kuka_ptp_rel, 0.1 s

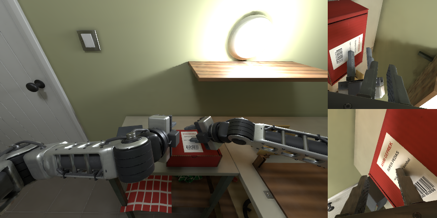R joints 60 60 -77 119 47 -40 -58, 489 -139 915, 60 47 -65, -51 -40 -76, 44. L joints 63 21 -78 131 10 -86 -10, 421 -50 1019, 80 -42 -43, 47 -2 88, 16. Torso joints 404. Base. Camera 128 -5 1295, 83 -5 -56, -6 -100 0

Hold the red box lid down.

R: PTP_REL {A1 -0.25, A2 -0.05, A3 -0.09, A4 -0.14, A5 -0.32, A6 0.22, A7 0.08}
L: PTP_REL {A1 0.39, A2 0.59, A3 0.83, A4 0.40, A5 1.06, A6 0.00, A7 -0.41}
